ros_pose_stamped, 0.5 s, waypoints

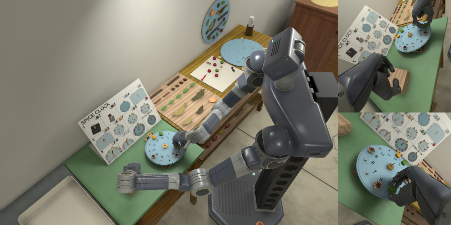R 439 -10 69, 0 0 -100, 84 -55 0, 16, tips 15 30 124, 24 61 125, 6 63 125, -10 43 56, -22 42 50. L 616 220 157, 0 0 -100, -14 99 0, 9, tips 17 -30 106, 18 -64 108, 7 -44 74, -10 -40 66, -21 -39 60. Base. Camera 353 738 1296, 11 -62 -77, -99 -9 -7
right_pose: {position: {x: 0.4395, y: -0.0098, z: 0.0694}, orientation: {x: 0.880, y: 0.476, z: 0.001, w: 0.002}}
right_gripper: {position: 0.0163}
right_thumb: {thumb_x: 0.0151, thumb_y: 0.0305, thumb_z: 0.1240}
right_index: {index_x: 0.0241, index_y: 0.0610, index_z: 0.1255}
right_middle: {middle_x: 0.0055, middle_y: 0.0626, middle_z: 0.1251}
right_ring: {ring_x: -0.0100, ring_y: 0.0431, ring_z: 0.0560}
right_little: {little_x: -0.0219, little_y: 0.0418, little_z: 0.0505}
left_pose: {position: {x: 0.6160, y: 0.2198, z: 0.1569}, orientation: {x: 0.073, y: -0.997, z: 0.000, w: 0.000}}
left_gripper: {position: 0.0089}
left_thumb: {thumb_x: 0.0173, thumb_y: -0.0299, thumb_z: 0.1060}
left_index: {index_x: 0.0177, index_y: -0.0642, index_z: 0.1078}
left_middle: {middle_x: 0.0065, middle_y: -0.0436, middle_z: 0.0739}
left_ring: {ring_x: -0.0099, ring_y: -0.0403, ring_z: 0.0663}
left_little: {little_x: -0.0211, little_y: -0.0387, little_z: 0.0596}
base: {forward: 0.0000, left: 0.0000, turn_left: 0.000}

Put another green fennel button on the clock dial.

right_pose: {position: {x: 0.4394, y: -0.0097, z: 0.0610}, orientation: {x: 0.880, y: 0.476, z: 0.002, w: 0.002}}
right_gripper: {position: 0.0027}
right_thumb: {thumb_x: 0.0150, thumb_y: 0.0314, thumb_z: 0.1235}
right_index: {index_x: 0.0241, index_y: 0.0605, index_z: 0.1249}
right_middle: {middle_x: 0.0055, middle_y: 0.0627, middle_z: 0.1247}
right_ring: {ring_x: -0.0101, ring_y: 0.0433, ring_z: 0.0559}
right_little: {little_x: -0.0215, little_y: 0.0418, little_z: 0.0504}
left_pose: {position: {x: 0.6160, y: 0.2199, z: 0.1568}, orientation: {x: 0.073, y: -0.997, z: -0.001, w: 0.000}}
left_gripper: {position: 0.0092}
left_thumb: {thumb_x: 0.0173, thumb_y: -0.0301, thumb_z: 0.1060}
left_index: {index_x: 0.0177, index_y: -0.0643, index_z: 0.1078}
left_middle: {middle_x: 0.0065, middle_y: -0.0435, middle_z: 0.0734}
left_ring: {ring_x: -0.0100, ring_y: -0.0404, ring_z: 0.0660}
left_little: {little_x: -0.0207, little_y: -0.0387, little_z: 0.0596}
base: {forward: 0.0000, left: 0.0001, turn_left: 0.000}
